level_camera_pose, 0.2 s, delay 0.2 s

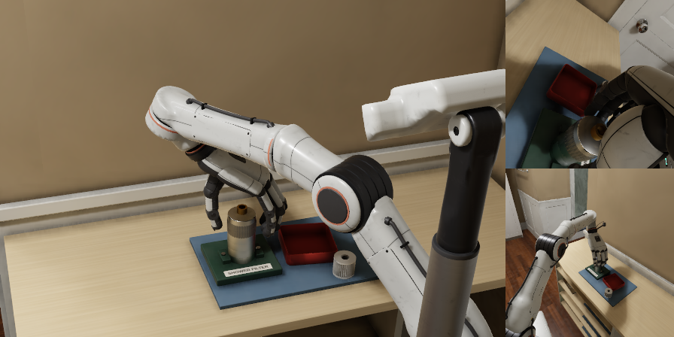R 5 975 1410, 0 100 -1, 99 0 10, 76, tips 21 18 176, 30 115 178, 6 115 178, -18 116 173, -39 119 155. Base. Camera 1095, 1 52 86, 100 -3 0
R501744602500600499599500510076t500500500i500500500m500500500r500500500l500500500 B500500500

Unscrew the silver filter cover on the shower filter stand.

R501744602500600499599500510061t501508500i500491500m500491500r500491500l500493500
